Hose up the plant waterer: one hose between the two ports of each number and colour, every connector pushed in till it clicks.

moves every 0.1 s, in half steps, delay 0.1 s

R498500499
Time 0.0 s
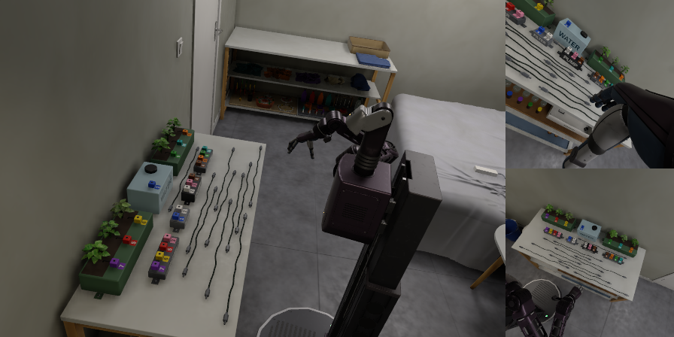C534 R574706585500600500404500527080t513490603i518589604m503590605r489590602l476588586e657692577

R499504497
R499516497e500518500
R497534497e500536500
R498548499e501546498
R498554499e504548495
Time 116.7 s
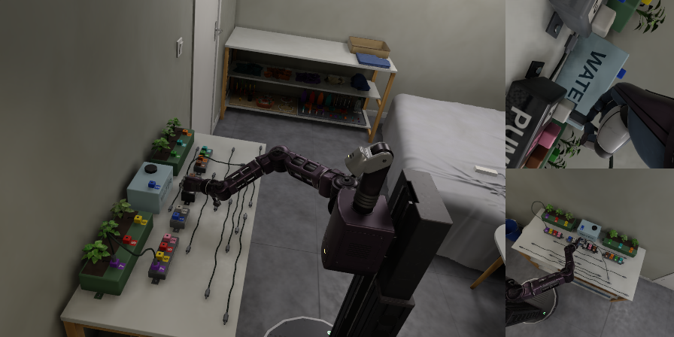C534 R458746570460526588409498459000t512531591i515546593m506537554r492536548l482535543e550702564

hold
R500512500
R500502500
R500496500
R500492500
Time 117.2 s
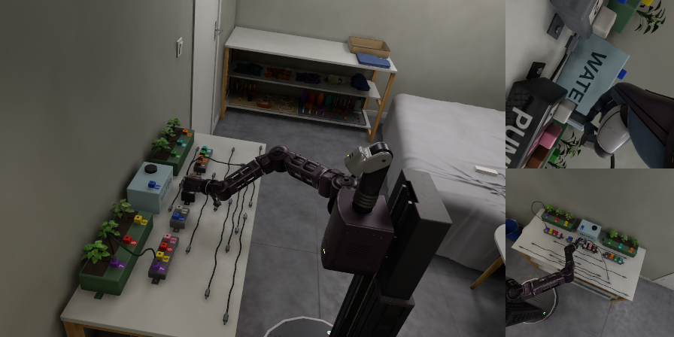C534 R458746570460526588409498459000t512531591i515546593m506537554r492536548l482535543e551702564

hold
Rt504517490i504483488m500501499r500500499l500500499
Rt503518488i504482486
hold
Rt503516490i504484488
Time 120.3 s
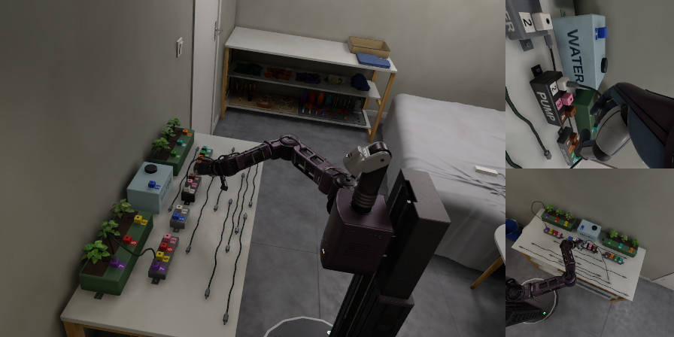C534 R479734571506573568400499509014t514521591i514558591m505537562r492534555l482533550e559692571

R528498549470528506500
R528498549471528508500
R529498552473528509500
R527498547475526510500
R520498536480520507500
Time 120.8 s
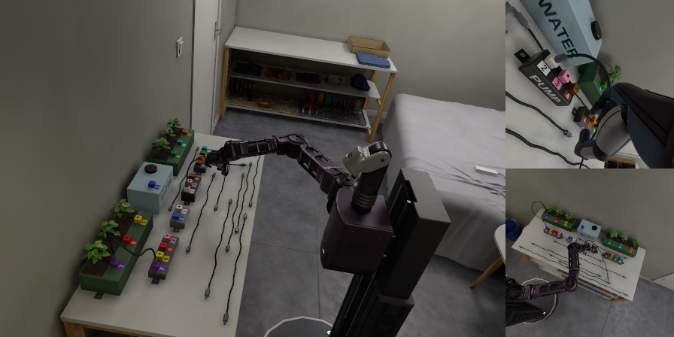C534 R486735584516588544406500534014t514521591i514558591m505537562r492534555l482533550e567692576

R514498520487514506500
R506498507
hold
hold
B500496500
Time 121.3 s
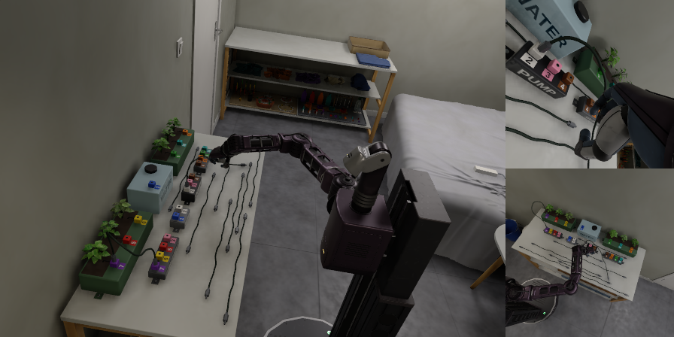C534 R489735589516593533410500544014t514521591i514558591m505537562r492534555l482533550e570692578

B501486500
B502475501
B502470501
B502477500
B501489500
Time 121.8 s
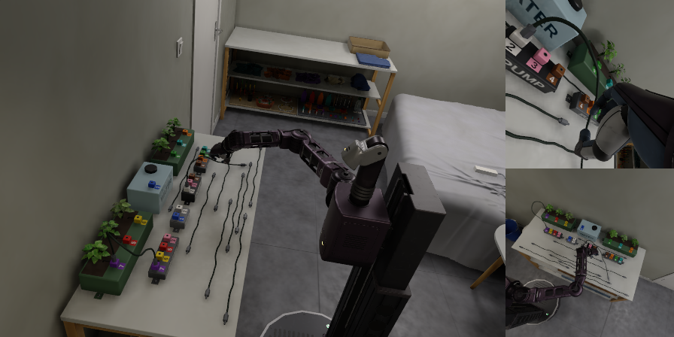C534 R489735599516593533410500543014t514521591i514558591m505537562r492534555l482533550e570692586

hold
hold
hold
hold
hold
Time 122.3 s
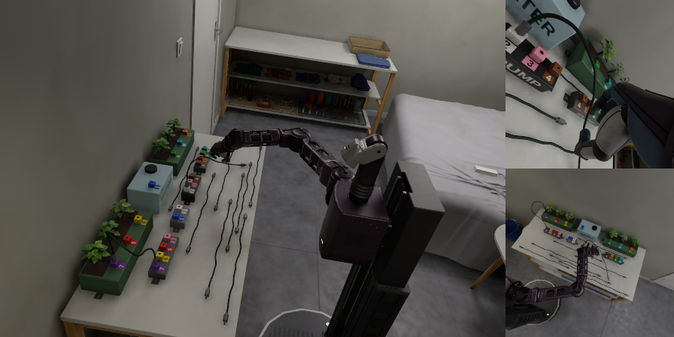C534 R489735599516593533410500543014t514521591i514558591m505537562r492534555l482533550e570692588

hold
R501498496
hold
hold
R509504514500508500500
R519510533497518501500
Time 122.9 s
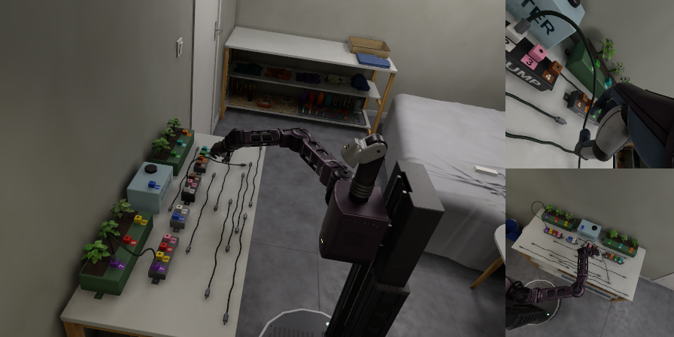C534 R489735600516593533410500543014t514521591i514558591m505537562r492534555l482533550e570692589

R532518555497528503500
R538520568497534503500
R542522574497538503500
R541524576497540503500
R542524574496540505500
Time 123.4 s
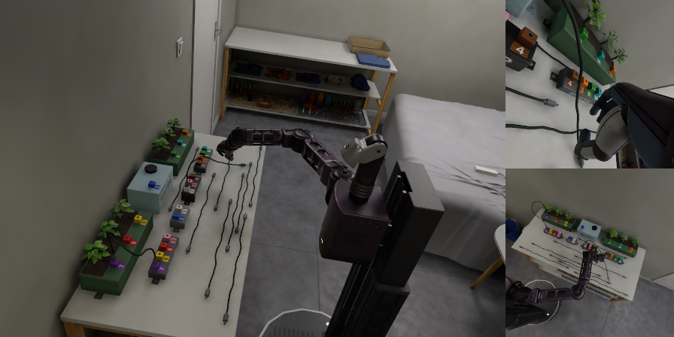C534 R496739612521594527421500561014t514521591i514558591m505537562r492534555l482533550e574694590

R542526574496538505500
R542530574499534504500
R543536572499526502500
R539540560499516502500
R534540545
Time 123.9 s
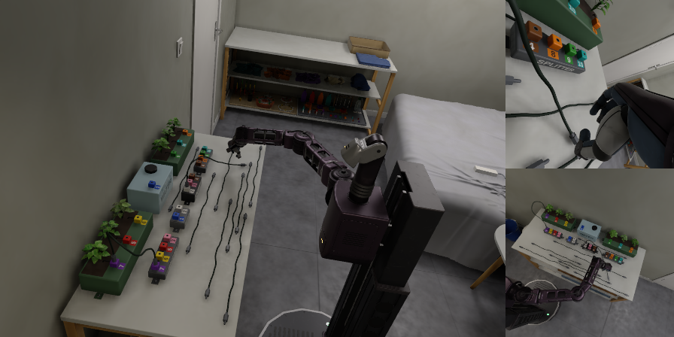C534 R508747633525596516446500584014t514521591i514558591m505537562r492534555l482533550e576697591

R525534529
R516522519
R508510507
R504502501
hold
